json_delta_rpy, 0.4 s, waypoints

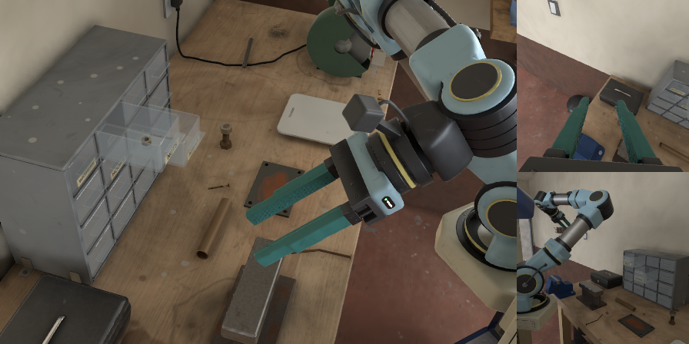R 647 -107 465, 76 -26 -59, -32 -95 0, 44. Camera 858 220 918, -38 -62 -69, -88 48 5

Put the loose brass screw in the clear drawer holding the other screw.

{"arm": {"position": {"x": 38.9, "y": -64.7, "z": -130.4}, "rotation": {"roll": 1.4, "pitch": 4.6, "yaw": -11.7}}}
